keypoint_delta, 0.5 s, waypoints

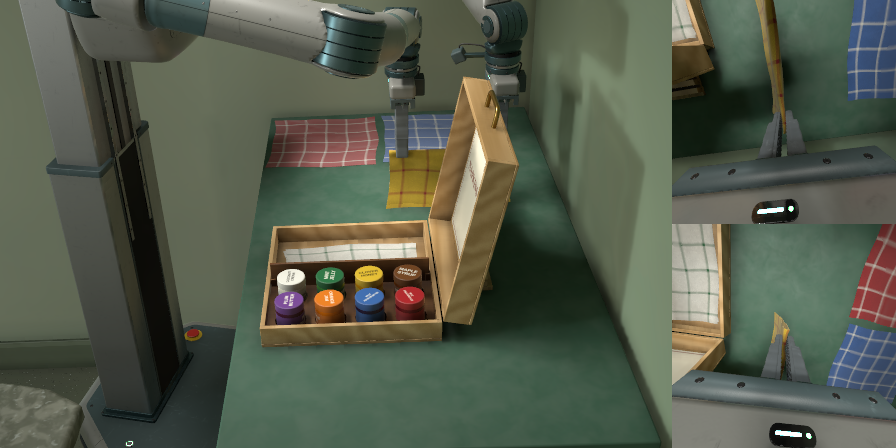R 90 829 1621, 0 100 0, 1 0 100, 9. L 285 831 1615, 0 100 0, 1 0 100, 8. Base. Camera 1751, -3 52 85, 100 5 0

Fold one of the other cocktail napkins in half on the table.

R500516535501501505501501496 L500516535501500495501500504 B500500500
